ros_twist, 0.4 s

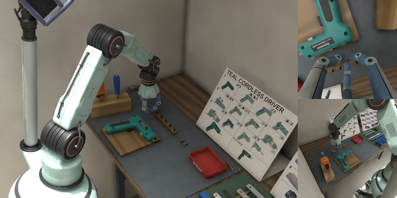R 432 191 74, 0 1 -100, 81 59 0, 14, tips 0 -15 147, 13 7 147, -13 7 147. Base. Camera -339 -1124 1263, 41 69 -59, 86 -51 0

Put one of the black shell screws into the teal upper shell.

twist: {linear: {x: 0.144, y: 0.022, z: -0.029}, angular: {x: 0.00, y: 0.00, z: 0.00}}
gripper: {position: 0.014}
thumb: {thumb_x: 0.000, thumb_y: 0.000, thumb_z: 0.000}
index: {index_x: 0.000, index_y: 0.000, index_z: 0.000}
middle: {middle_x: 0.000, middle_y: 0.000, middle_z: 0.000}
cmd_vel: {linear: {x: 0.000, y: 0.000}, angular: {z: 0.000}}
